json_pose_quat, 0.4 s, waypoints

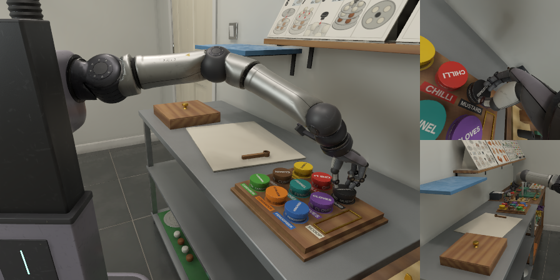R -52 -751 67, 0 1 -100, 20 -98 -1, 24, tips 12 22 105, 20 58 105, 5 58 105, -8 34 56. Base. Camera -619 -427 416, 92 1 -38, 1 -100 0
{"arm": {"position": [-0.052, -0.751, 0.067], "rotation": [0.004, -0.995, -0.102, -0.001], "gripper": 0.024, "thumb": [0.012, 0.022, 0.105], "index": [0.020, 0.058, 0.105], "middle": [0.005, 0.058, 0.105], "ring": [-0.008, 0.034, 0.056]}, "base": [0.000, 0.000, 0.000]}

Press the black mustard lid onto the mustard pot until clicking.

{"arm": {"position": [-0.048, -0.758, 0.045], "rotation": [0.001, -0.995, -0.101, -0.001], "thumb": [0.012, 0.021, 0.105], "middle": [0.005, 0.058, 0.106]}}
